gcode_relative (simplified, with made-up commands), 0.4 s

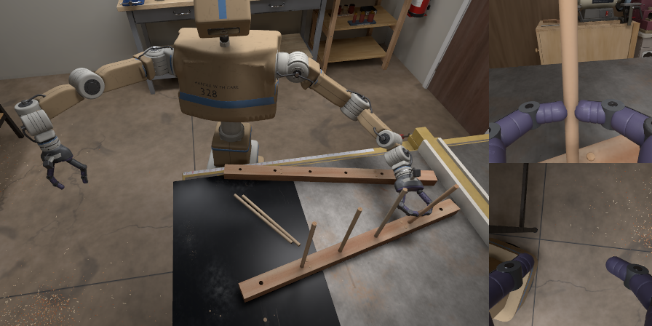R 524 -480 146, 24 17 -96, 32 -94 -9, 65, tips 0 -41 146, 0 41 147. L 521 705 108, 97 17 -16, 17 -99 0, 4, tips 0 11 129, 0 -10 130. Base. Camera 1113 210 987, -66 -9 -75, -11 99 -2

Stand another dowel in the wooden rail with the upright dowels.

T1 G91 G1 X0.0 Y0.0 Z0.0 A0.0 B0.0 C0.0 S65.8
T2 G91 G1 X-9.0 Y-1.0 Z0.2 A1.0 B-6.7 C-0.1 S0.0
